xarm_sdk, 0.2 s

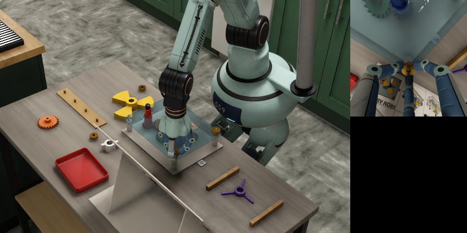R 425 171 70, -1 0 -100, -12 99 0, 21, tips 0 -19 145, 16 9 145, -15 10 145. Base. Camera 1171 1030 1115, -51 -59 -63, -77 64 2
arm.set_servo_cartesian([424.9, 171.4, 70.1, -180.0, -0.4, -173.3])
arm.set_gripper_position(123)
arm.move_thumb(0.0, -18.7, 145.4)
arm.move_index(15.8, 9.4, 145.1)
arm.move_middle(-14.7, 9.9, 145.3)
base.move(0.0, 0.0, 0.0)

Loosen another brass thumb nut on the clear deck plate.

arm.set_servo_cartesian([424.5, 170.5, 71.0, -180.0, -0.4, -143.8])
arm.set_gripper_position(36)
arm.move_thumb(0.0, -4.9, 138.6)
arm.move_index(-0.7, -3.2, 134.0)
arm.move_middle(3.8, -1.5, 133.7)
base.move(-0.1, -0.1, 0.0)
